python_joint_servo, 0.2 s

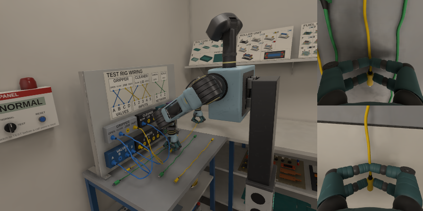R joints 49 58 -68 50 83 -66 -14, 471 -535 36, 0 0 -100, 100 6 0, 0, tips 19 -5 106, 19 5 106, -19 11 107, -19 -11 107. L joints 58 2 -96 63 63 -70 72, 433 -37 5, 0 0 -100, -100 -6 0, 0, tips 18 5 106, 19 -7 106, -19 -11 106, -19 12 106. Torso joints 861. Base. Camera -190 874 602, 60 -76 -23, -79 -60 -8
right.servo_j([0.847, 1.016, -1.191, 0.877, 1.448, -1.144, -0.250])
right.gripper.move(0.000)
right.move_thumb(0.019, -0.005, 0.106)
right.move_index(0.019, 0.005, 0.106)
right.move_middle(-0.019, 0.011, 0.107)
right.move_ring(-0.019, -0.011, 0.107)
left.servo_j([1.009, 0.033, -1.679, 1.103, 1.102, -1.220, 1.248])
left.gripper.move(0.000)
left.move_thumb(0.018, 0.005, 0.106)
left.move_index(0.019, -0.007, 0.106)
left.move_middle(-0.019, -0.011, 0.106)
left.move_ring(-0.019, 0.012, 0.106)
torso.move(0.861)
base.move(0.000, 0.000, 0.000)

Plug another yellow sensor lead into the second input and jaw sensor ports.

right.servo_j([0.847, 1.016, -1.191, 0.875, 1.449, -1.144, -0.252])
right.move_thumb(0.019, 0.005, 0.096)
right.move_index(0.019, -0.011, 0.090)
right.move_middle(-0.019, -0.007, 0.090)
right.move_ring(-0.019, 0.006, 0.091)
left.servo_j([1.053, 0.067, -1.651, 1.200, 1.119, -1.288, 1.282])
left.move_thumb(0.018, -0.005, 0.097)
left.move_index(0.019, 0.009, 0.091)
left.move_middle(-0.019, 0.006, 0.091)
left.move_ring(-0.019, -0.006, 0.091)
